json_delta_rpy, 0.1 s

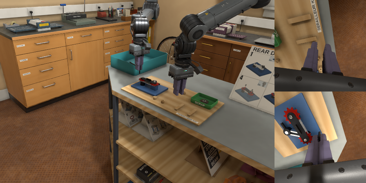R 440 -23 1010, 0 0 -100, 97 -25 0, 4. L 480 240 981, 0 0 -100, 91 -42 0, 16. Base. Camera 1254 641 1409, -69 -56 -46, -65 76 4

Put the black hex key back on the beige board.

{"right": {"position": {"x": -0.1, "y": -0.5, "z": 6.1}, "rotation": {"roll": 0.2, "pitch": 0.4, "yaw": -3.4}, "grip": 0.00}, "left": {"position": {"x": -0.7, "y": -2.5, "z": -0.2}, "rotation": {"roll": -0.1, "pitch": -0.7, "yaw": 0.0}, "grip": 0.28}}
